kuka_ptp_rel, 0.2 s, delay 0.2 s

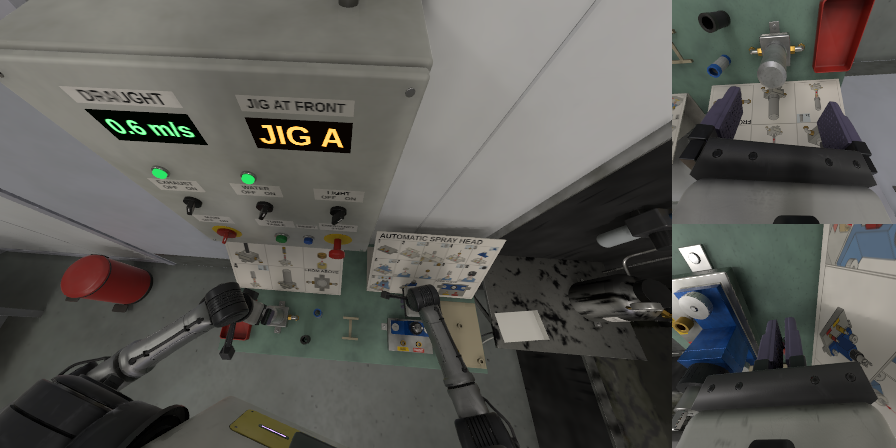R joints 8 20 -35 82 22 -78 102, 395 -201 51, 0 1 -100, 95 31 0, 7. L joints -25 40 -18 141 26 -99 41, 196 265 246, 0 0 -100, 0 100 0, 94. Torso joints 517. Base. Camera 219 20 939, 41 14 -90, 32 -95 0

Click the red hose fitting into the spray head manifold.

R: PTP_REL {A1 -6.15, A2 1.89, A3 8.92, A4 8.27, A5 10.80, A6 -0.22, A7 3.09}
R: GRIP(0.0)
